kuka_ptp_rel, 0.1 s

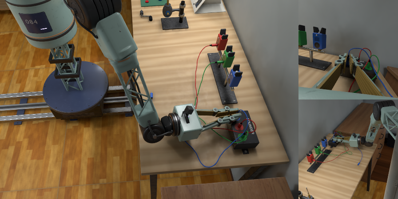R joints -37 85 71 -67 -74 -157, 686 866 80, -16 98 -9, 99 16 0, 10. Torso joints 253. Camera 1164 513 920, -56 2 -82, 6 100 -2

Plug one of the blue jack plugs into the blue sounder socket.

GRIP(0.0)
